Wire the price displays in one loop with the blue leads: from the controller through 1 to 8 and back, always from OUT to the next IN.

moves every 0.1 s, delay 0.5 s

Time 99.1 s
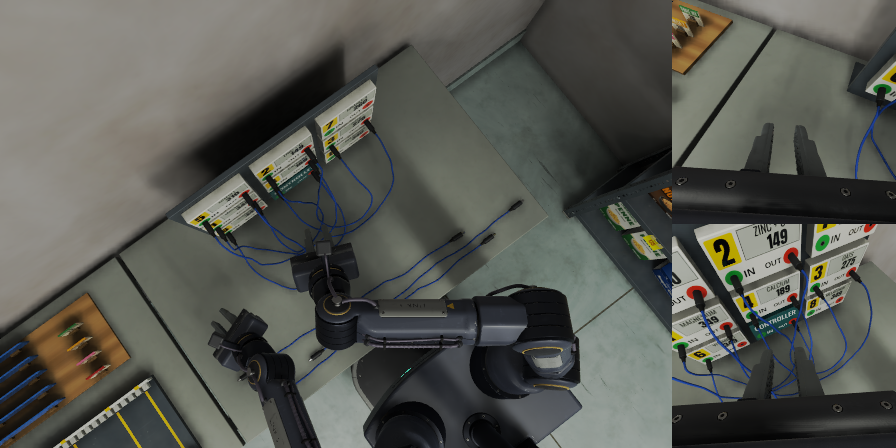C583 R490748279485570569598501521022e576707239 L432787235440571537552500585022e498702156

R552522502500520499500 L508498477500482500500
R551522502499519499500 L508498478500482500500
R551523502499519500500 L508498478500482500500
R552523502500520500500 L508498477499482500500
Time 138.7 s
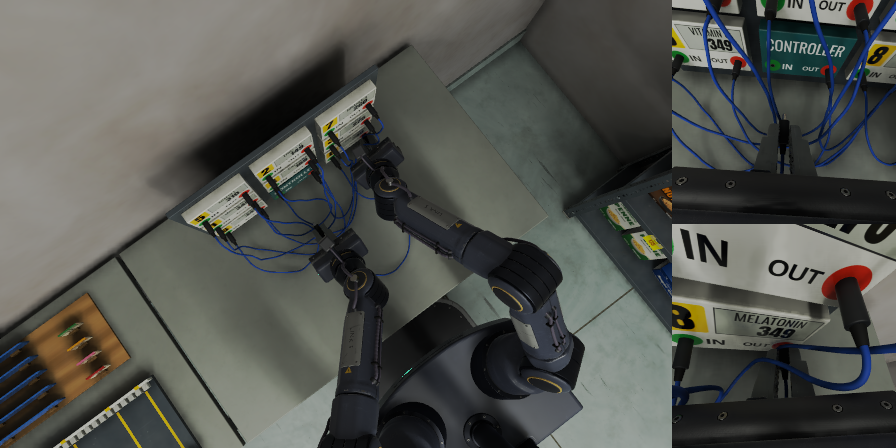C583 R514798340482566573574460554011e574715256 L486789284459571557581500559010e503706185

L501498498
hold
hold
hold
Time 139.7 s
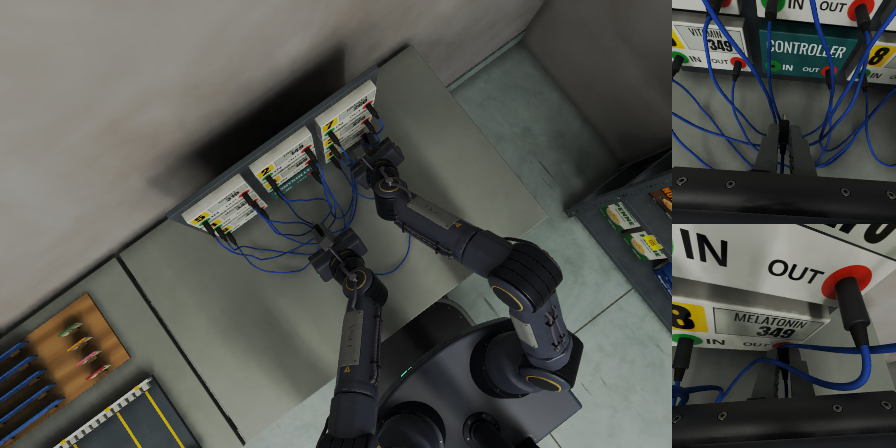C583 R514798340482566573574460554011e574715255 L486789284459571557581500559010e502706184

R508486480500500502500 L501499497499500502500
R515481469499500504500 L502499495498500504500
R522482462496500507500 L502500491495500507500
R527486460492500511500 L500500489492499511500
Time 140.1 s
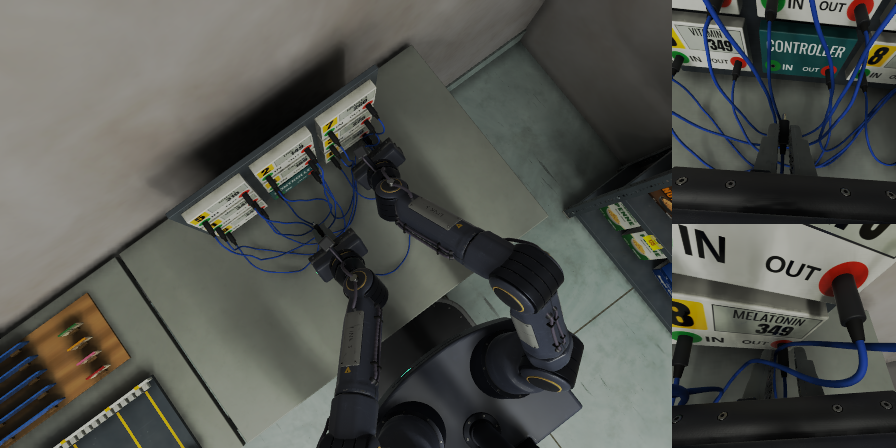C583 R514798339482566573574460554022e575715255 L486789284459571557581500559010e503706184

R525491462489500514500 L492501491490499515500
R517495468489500515500 L482502497489500516500
R509498475489500514500 L473506508489500514500
R504499481491500512500 L471508520491500511500
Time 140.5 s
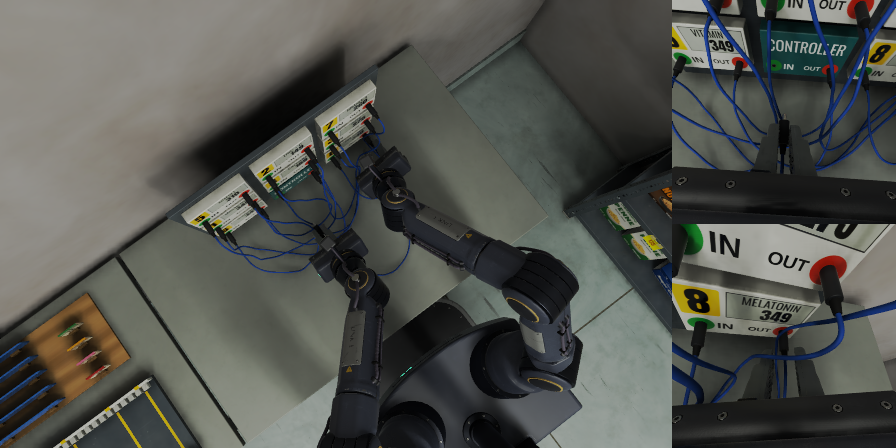C583 R517793331480566573575462555022e580709250 L486789283457570556581503559010e503705185

R502500488494500508500 L476510529495500508500
R501500493497500504500 L481511532498500505500
R501499496 L487509529499500502500
L492506522
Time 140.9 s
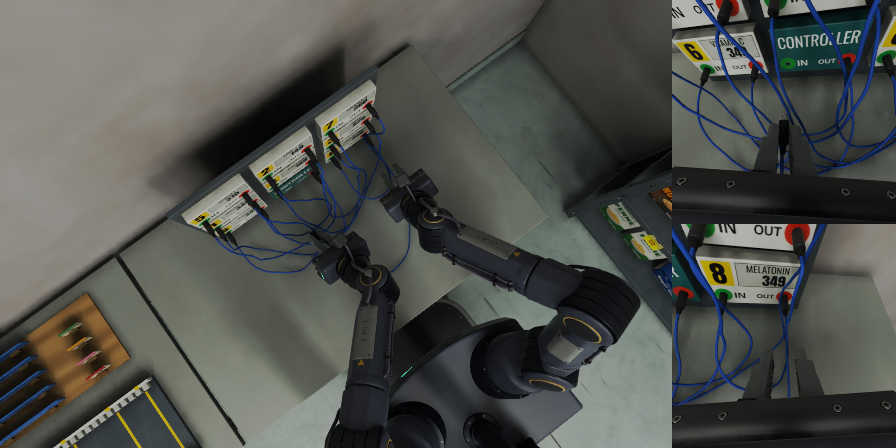C583 R527789316467570564580484558022e599702244 L483790281443568547578526557010e506706189

R500499499500500500500 L496504514e495511512
L499502506
hold
hold
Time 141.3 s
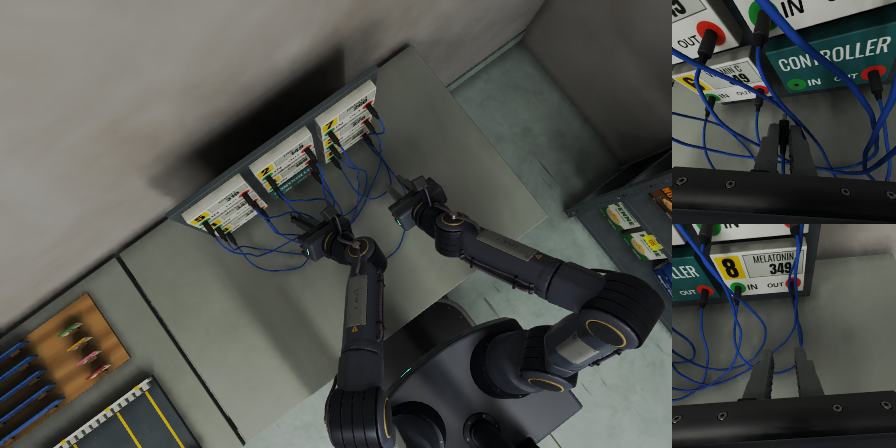C583 R528789311459571557581499559022e605701243 L472794292435565540573540555010e506714202

hold
L500499499
L498501501
L495504503
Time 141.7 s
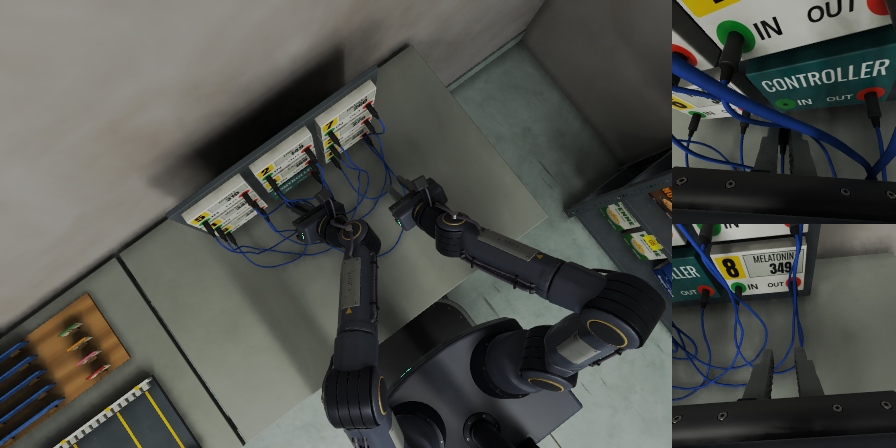C583 R528789311459571557581500559022e606701243 L470796298435565540573541554010e505718207

L493506504
L493503505
L495500506
L495499507
L494499508
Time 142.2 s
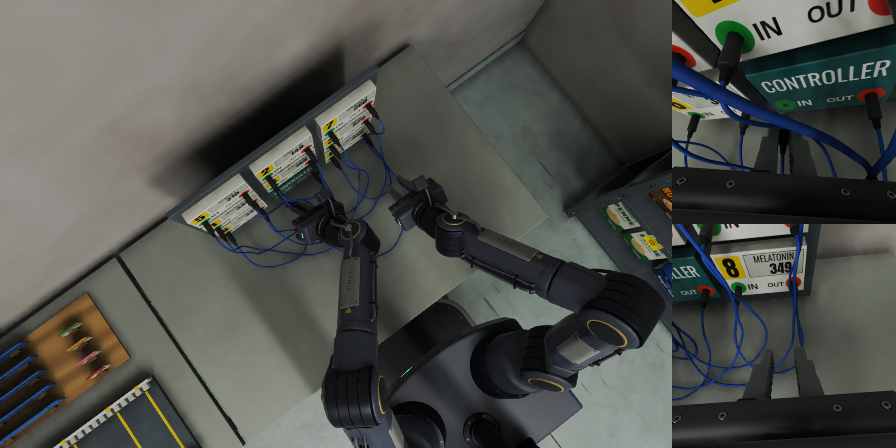C583 R528789311459571557581500559022e605701243 L469797299435565540574541554010e505719208

L492499510
L492499510
hold
L495499506
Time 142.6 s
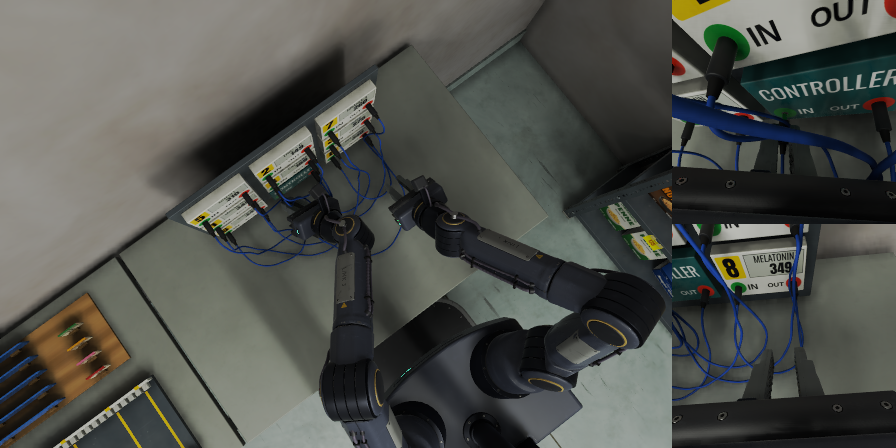C583 R528789311459571557581500559022e605701243 L466798302435565540574541554010e504721210

hold
hold
L498499502501501501500
L501499498501500500500
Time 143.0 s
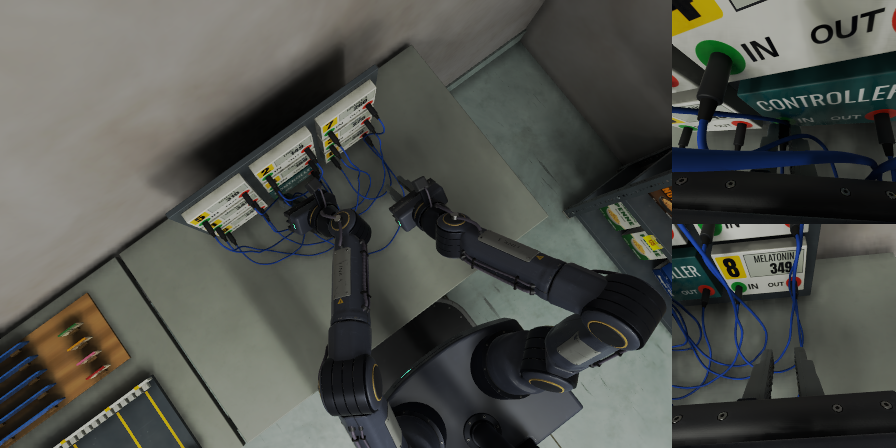C583 R528789310458571557581500559022e605701243 L465798303435566538573541554010e503723212

L502499498500500500500
L502499498
hold
R501499498
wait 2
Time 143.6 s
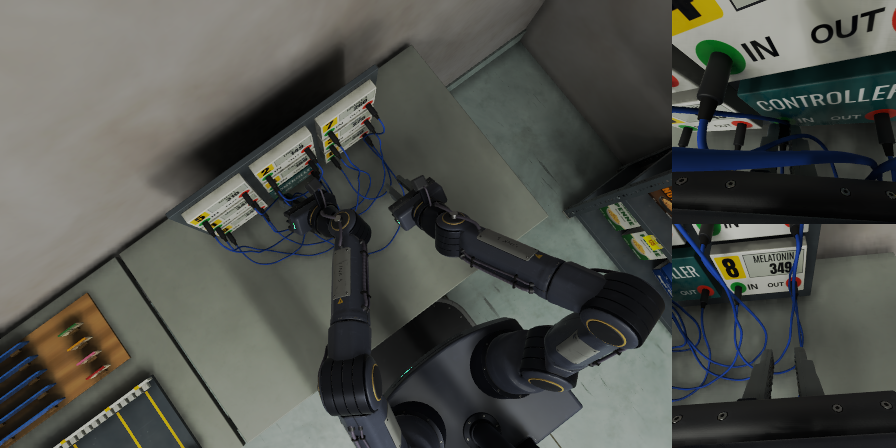C583 R528789311459571557581500559022e605701243 L465798303435566539573541554010e503723211

L501499498500500500512
hold
hold
hold
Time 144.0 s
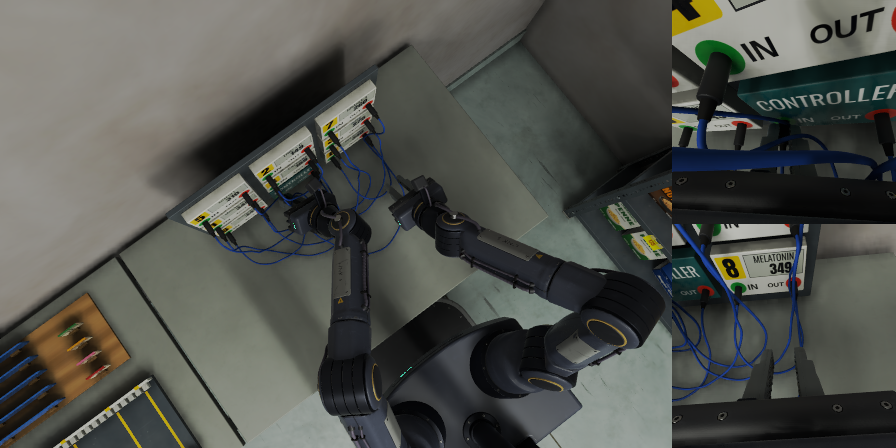C583 R528789311459571557581500559022e605701243 L465798303435566538573541554010e503723211

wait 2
L501498498
L505495496
R500498499 L511490491501500500500
R500495499 L516482482502500500500
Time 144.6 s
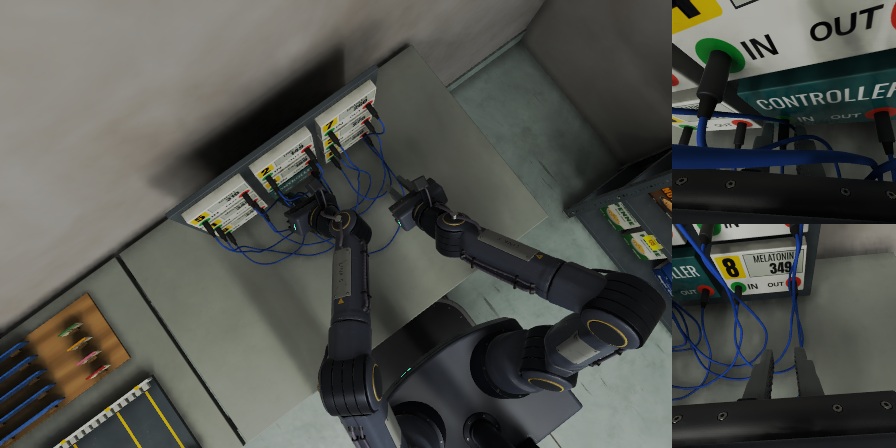C583 R528789311459571557581500559022e606701243 L465798303435566538573541554022e503723211

R499490498 L519474474503500499500
R498482498500500501500 L517469466504500496500
R498476499 L512467461504500494500
R498473497 L506466459505500493500
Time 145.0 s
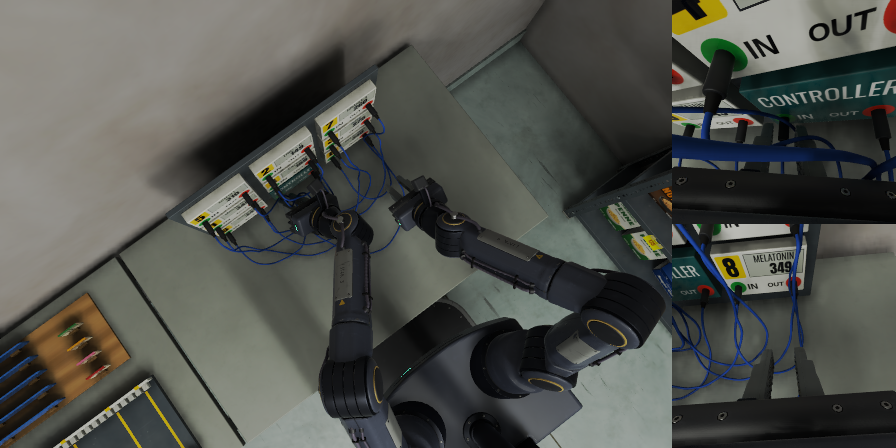C583 R528789311459571557581500559022e606701243 L467797302435566539573541554022e503722211

R498471495500500500540 L503466460505500493540
R499468491500500500540 L500465459505500492540
R502466488500500500540 L498464460506500491540
R504466485500500500540 L495464461506500491540
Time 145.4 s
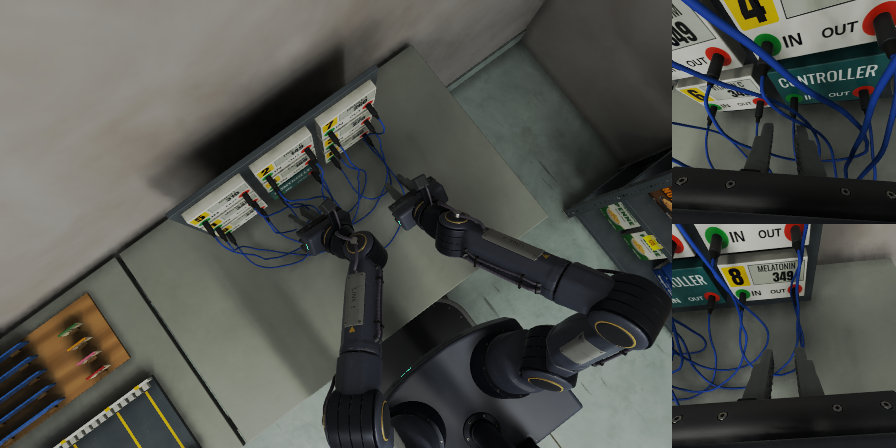C583 R527784311458571557581500559022e608701242 L474786291437566542575536556022e505712199

R505465483500500500540 L492464463506500491540
R506466481500500500540 L490465465507500491540
R505469482500500500540 L490469469506500492540
R505477486500500500540 L492477476504500493528
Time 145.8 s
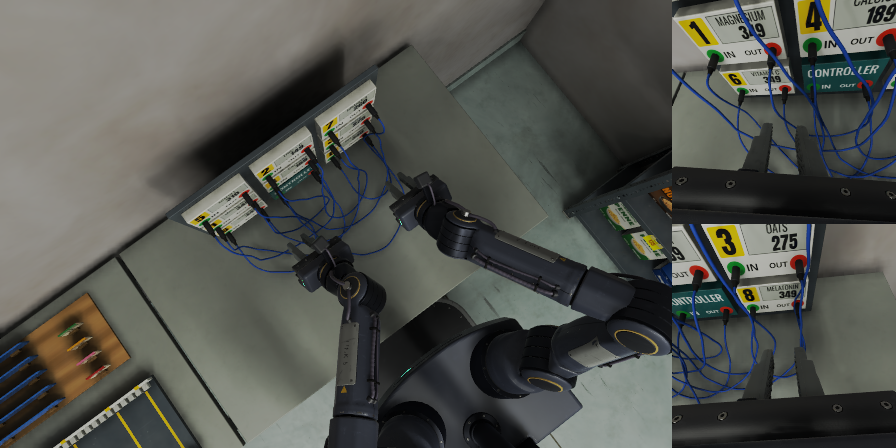C583 R527771308458571557581500559022e614700240 L475772274445569547578523558032e503703177

R503484490500500500540 L495484484503500495500
R502492495500500500529 L498492492
hold
hold
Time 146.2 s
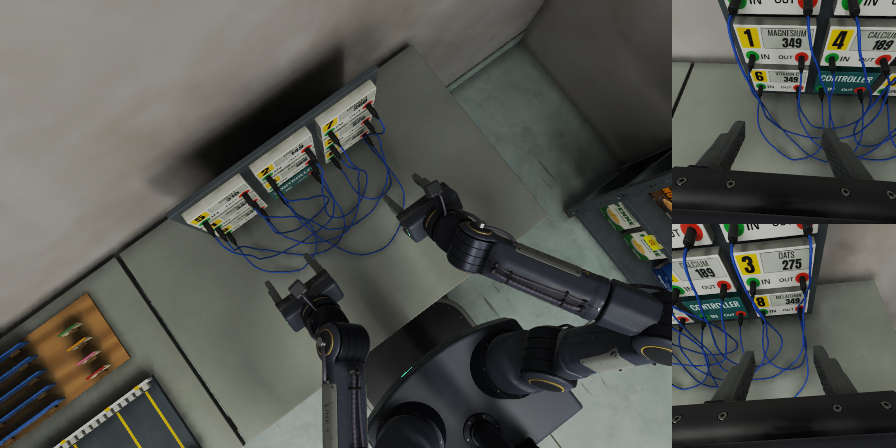C583 R529757301458571557581500559062e623700236 L471757259454570554580507559089e502700153

hold
hold
R501499499
hold
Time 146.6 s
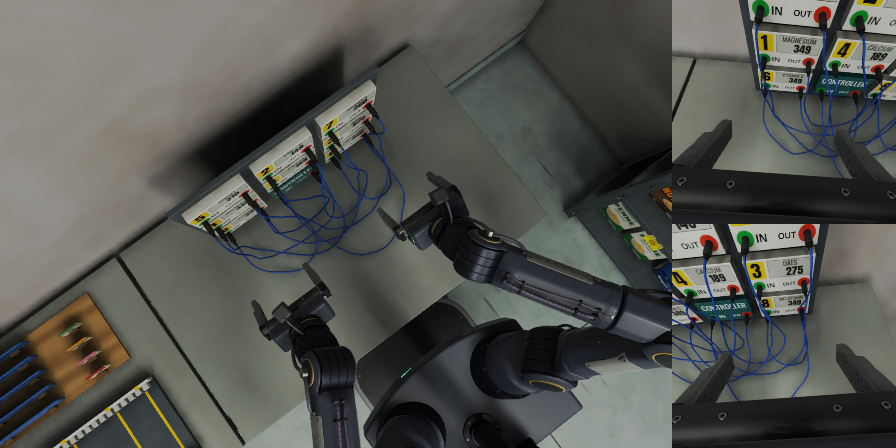C583 R530752298458571557581500559110e626700234 L470752253458571557581500559110e503701143

hold
hold
hold
hold
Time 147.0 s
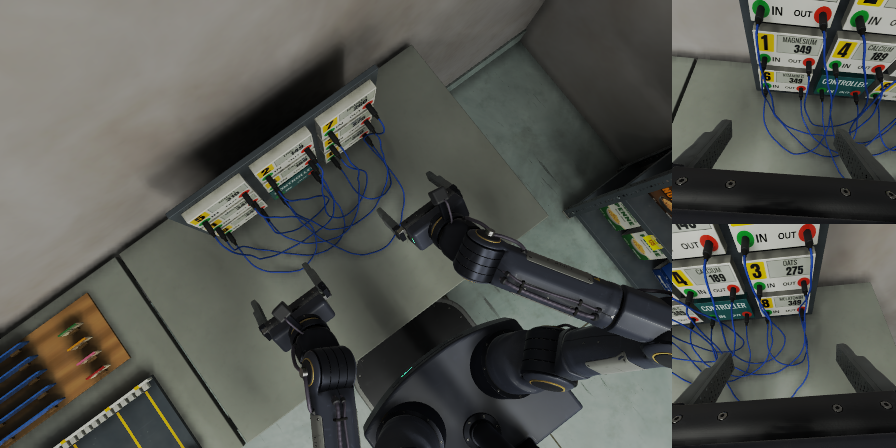C583 R530752298458571557581500559110e626700234 L469752253458571557581500559110e503701143

hold
hold
hold
hold
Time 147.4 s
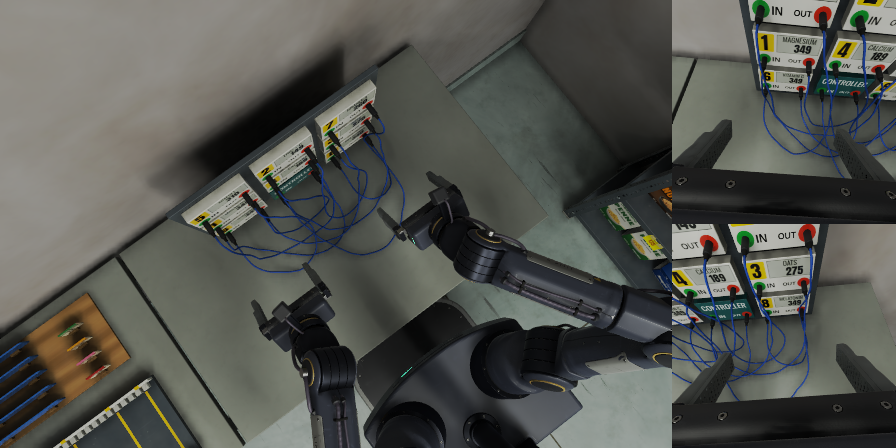C583 R530752298458571557581500559110e626700234 L470752253458571557581500559110e503701143

done
